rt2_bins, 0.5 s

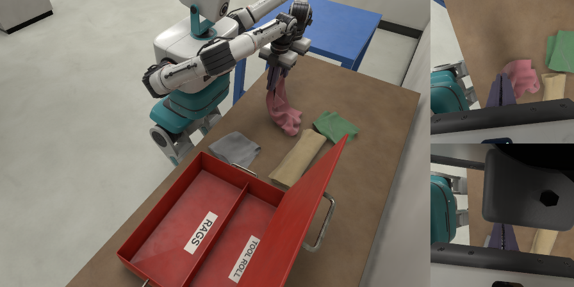R 345 69 172, -3 0 -100, 100 -2 -3, 3. L 347 178 172, -2 0 -100, 100 -1 -2, 3. Base. Camera 704 -803 904, -38 53 -76, 81 59 1

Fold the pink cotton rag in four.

0 92 128 88 128 166 128 244 92 128 87 128 166 128 244 128 128 128
